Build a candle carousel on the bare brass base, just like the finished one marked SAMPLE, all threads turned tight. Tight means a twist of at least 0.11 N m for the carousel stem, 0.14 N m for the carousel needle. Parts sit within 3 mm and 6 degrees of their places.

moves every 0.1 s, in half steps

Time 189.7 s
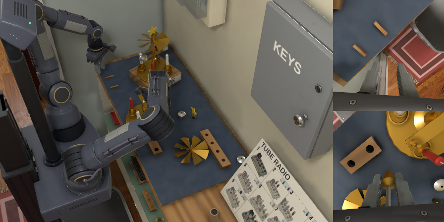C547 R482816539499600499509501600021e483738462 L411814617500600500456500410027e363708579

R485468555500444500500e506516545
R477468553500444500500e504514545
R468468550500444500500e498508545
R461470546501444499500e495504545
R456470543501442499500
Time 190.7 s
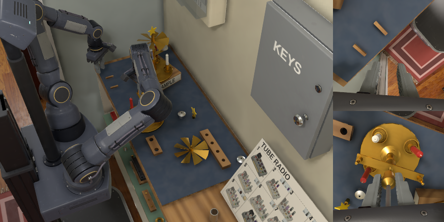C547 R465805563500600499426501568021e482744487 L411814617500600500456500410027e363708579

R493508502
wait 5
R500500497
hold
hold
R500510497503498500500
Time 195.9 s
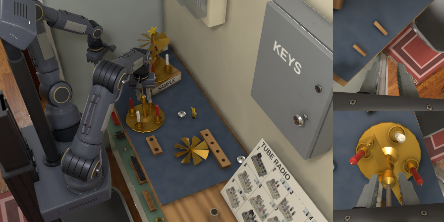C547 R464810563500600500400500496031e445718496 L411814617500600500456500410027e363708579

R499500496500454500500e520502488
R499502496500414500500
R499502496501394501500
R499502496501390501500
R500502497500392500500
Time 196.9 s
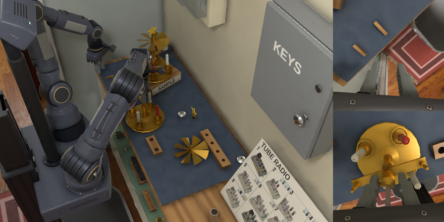C547 R464810563500600499526499404031e460724490 L411814617500600500456500410027e362708579

R499502499500392500500
R497502497500394500500
R499502496501392501500
R500502497501390501500e530520490
R500502497500392500500
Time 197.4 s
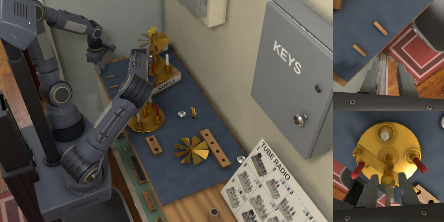C547 R464810563500600500596500473031e468728488 L411814617500600500456500410027e362708579

R500500497500390500500
R499500499500392500500e525522494
R499502499501390499500
R500502497500392500500
R497502497500392500500
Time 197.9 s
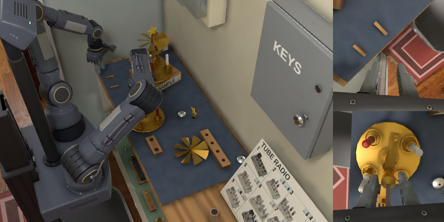C547 R464810563500600500572500570031e474735487 L411814617500600500456500410027e363708579

R499502499501392501500e524526495
R499502499501390501500
R500502497501394499500
R499502496501390499500e518526498
R499500496500392500500
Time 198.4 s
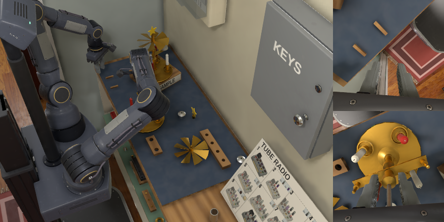C547 R464810563500600500476500597031e480742487 L411814617500600500456500410027e362708579

R500502497500400500500
R499502499500436500500
R500502497500480500500
R499500499
hold
hold
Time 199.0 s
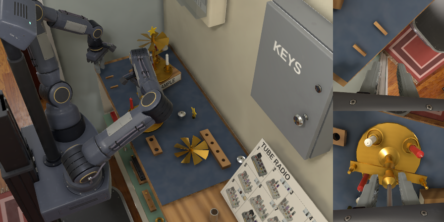C547 R464810563500600500434500575031e482745487 L411814617500600500456500410027e362708578

hold
R500502497500500500482
hold
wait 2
R499500496
hold
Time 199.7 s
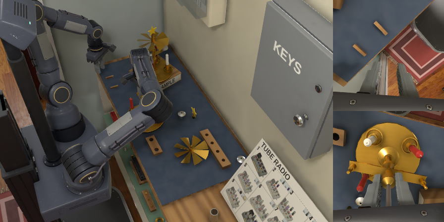C547 R464810563500600500434500575021e482745487 L411814617500600500456500410027e362708578

R500500494500526500500
R499500496500570500500e490484499
R499500496499598499500
R499500496499610499500
R499500496499610499500
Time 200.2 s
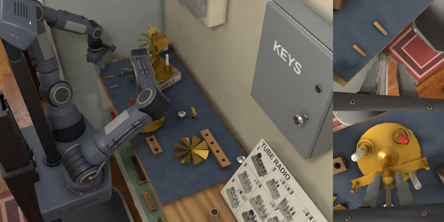C547 R464810563500600500493500600021e479741487 L411814617500600500456500410027e362708578

R499500496500610500500e480474500
R500500497500608500500
R500500497499610499500
R500500497499608499500
R500500497500610500500e477476503
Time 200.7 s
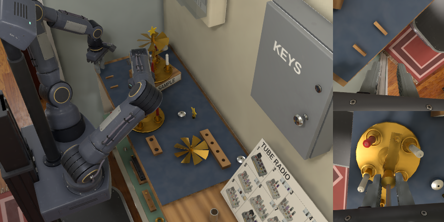C547 R464810563501600500583500556021e473734487 L411814617500600500456500410027e362708578

R500500497500610500500
R500500497500612500500
R500500497500608500500
R500500497500608500500
R500500497500608500500e477482503
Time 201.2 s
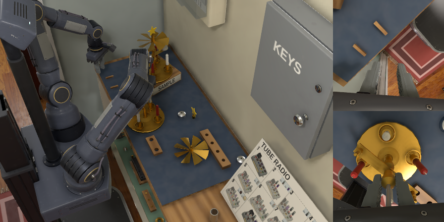C547 R464810563500600500590500457021e466727489 L411814617500600500456500410027e362708579

R500500497500608500500
R500500497500608500500
R500500497500608500500
R500500497500610500500
R501500496500610500500
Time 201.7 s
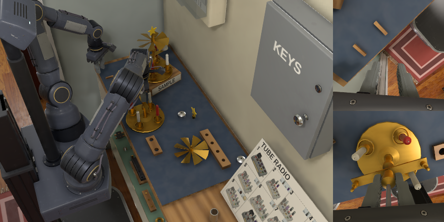C547 R464810563500600500509500400021e459723491 L411814617500600500456500410027e363708579

R501500496500610500500e475486506
R501500496499608499500
R501500496499608499500
R501500496499610499500
R501500496499608499500
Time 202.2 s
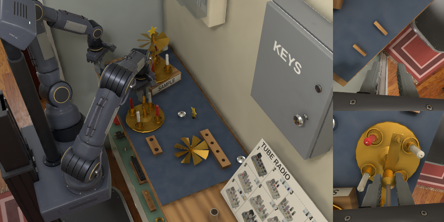C547 R464810563500600500419500442021e451719493 L411814617500600500456500410027e363708579

R501500496500610500500
R500500494500586500500e479492505
R500500494497542500500
hold
hold
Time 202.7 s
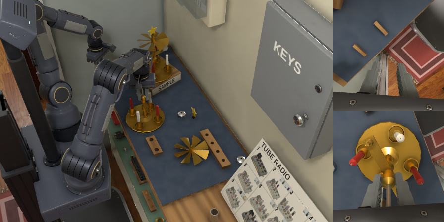C547 R464810563500600500400500499021e446718495 L411814617500600500456500410027e363708579

R500498494500498500510
hold
hold
hold
R499500496
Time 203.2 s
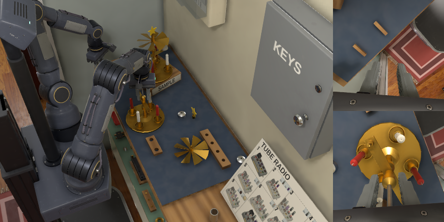C547 R464809563500600500400500498031e446717495 L411814617500600500456500410027e362708578

hold
R499502499500492500500
R499502499500454500500
R499502499500414500500
R500502497500394500500
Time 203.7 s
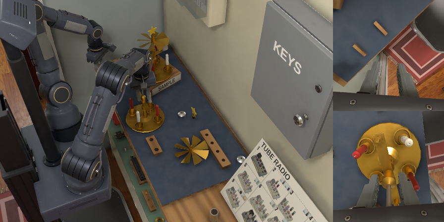C547 R464810563500600500406500465031e448718494 L411814617500600500456500410027e363708579

R499502496500390500500
R499502496500392500500e534512485
R499502499500392500500
R500502497501394501500
R499500496501394501500
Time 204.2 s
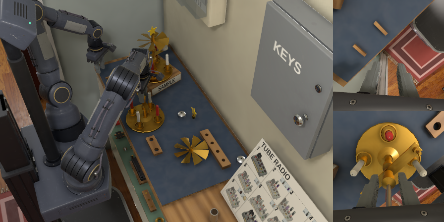C547 R464810563500600500482500402031e457722491 L411814617500600500456500410027e362708579

R497500497500392500500
R499502499500392500500
R500502497500390500500e532518490
R500502497500392500500
R500502497500394500500
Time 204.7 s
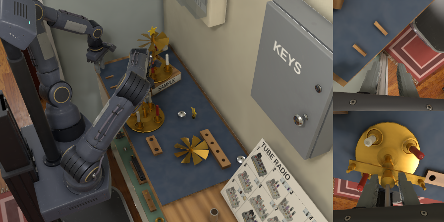C547 R464810563500600499575500434031e465726489 L411814617500600500456500410027e363708579

R499502499501394501500
R499500496500392500500
R499500496500392500500e527522492
R499502499500394500500
R500502497501392501500
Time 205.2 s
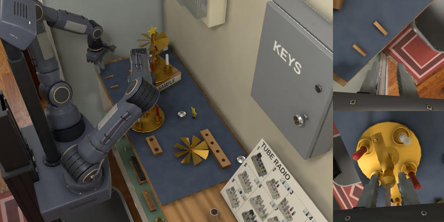C547 R464810563500600499595500531031e472732488 L411814617500600500456500410027e363708579

R499502499501392501500
R499502499501394499500
R500502497501394499500e523524497
R497502497500390500500
R500502497500392500500
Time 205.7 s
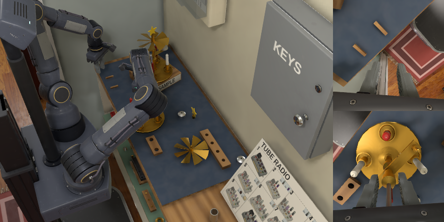C547 R464810563500600500523500597031e478739487 L411814617500600500456500410027e363708579

R500500497500392500500e518526498
R500500497500394500500
R499502499501402501500
R497502497501438501500
R499502496501480499500
